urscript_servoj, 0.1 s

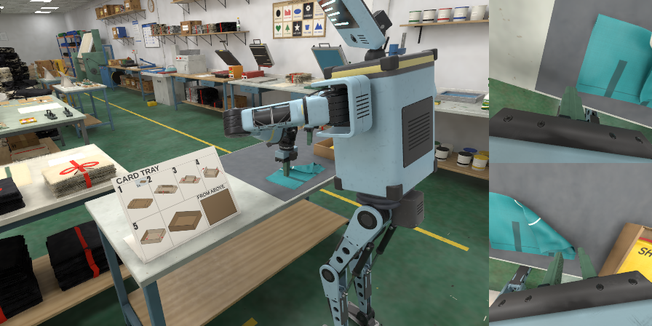R joints 78 33 -79 111 -109 95 46, 397 -122 945, 0 0 -100, 49 -87 0, 29. L joints 90 40 -110 126 -112 75 -83, 306 157 885, -1 1 -100, 12 -99 -2, 0. Torso joints 505. Base. Camera -525 1073 1474, 71 -58 -40, -64 -76 -5
servoj([1.3542, 0.5818, -1.3814, 1.9290, -1.8978, 1.6509, 0.7954]) # right
rq_move(188) # right
servoj([1.5747, 0.7046, -1.9130, 2.1962, -1.9527, 1.3049, -1.4478]) # left
rq_move(255) # left
set_torso([0.505])
set_base([0.000, 0.000, 0.0000])

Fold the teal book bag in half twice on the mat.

servoj([1.3013, 0.5019, -1.4295, 1.9376, -1.9745, 1.6335, 0.8942]) # right
rq_move(169) # right
servoj([1.5757, 0.7058, -1.9128, 2.1958, -1.9512, 1.3052, -1.4497]) # left
rq_move(254) # left
set_base([0.000, 0.000, 0.0001])
